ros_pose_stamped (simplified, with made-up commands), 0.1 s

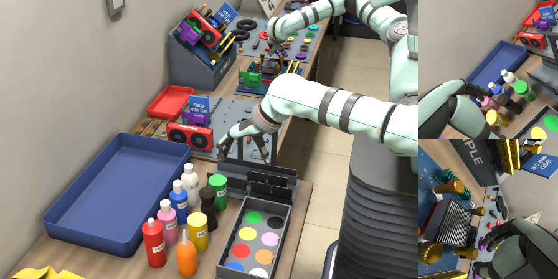R 528 -461 82, -37 -44 -82, 76 -65 0, 26, tips 13 20 104, 20 59 105, 5 59 105. L 425 407 234, -6 0 -100, -100 -1 6, 81, tips 13 10 103, 18 -89 104, 3 -90 105. Base. Camera 216 1151 841, 30 -76 -58, -94 -34 -4
right_pose: {position: {x: 0.5278, y: -0.4609, z: 0.0818}, orientation: {x: 0.866, y: 0.399, z: -0.273, w: 0.125}}
right_gripper: {position: 0.0263}
right_thumb: {thumb_x: 0.0128, thumb_y: 0.0199, thumb_z: 0.1041}
right_index: {index_x: 0.0202, index_y: 0.0587, index_z: 0.1049}
right_middle: {middle_x: 0.0052, middle_y: 0.0588, middle_z: 0.1051}
left_pose: {position: {x: 0.4245, y: 0.4068, z: 0.2337}, orientation: {x: 0.709, y: -0.705, z: -0.021, w: 0.021}}
left_gripper: {position: 0.0806}
left_thumb: {thumb_x: 0.0127, thumb_y: 0.0103, thumb_z: 0.1033}
left_index: {index_x: 0.0178, index_y: -0.0890, index_z: 0.1043}
left_middle: {middle_x: 0.0034, middle_y: -0.0895, middle_z: 0.1053}
base: {forward: 0.0000, left: 0.0000, turn_left: 0.000}

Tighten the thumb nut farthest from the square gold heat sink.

right_pose: {position: {x: 0.5314, y: -0.4613, z: 0.0987}, orientation: {x: 0.854, y: 0.429, z: -0.264, w: 0.130}}
right_gripper: {position: 0.0261}
right_thumb: {thumb_x: 0.0126, thumb_y: 0.0196, thumb_z: 0.1042}
right_index: {index_x: 0.0201, index_y: 0.0589, index_z: 0.1049}
right_middle: {middle_x: 0.0052, middle_y: 0.0587, middle_z: 0.1052}
left_pose: {position: {x: 0.4244, y: 0.4070, z: 0.2338}, orientation: {x: 0.709, y: -0.705, z: -0.021, w: 0.021}}
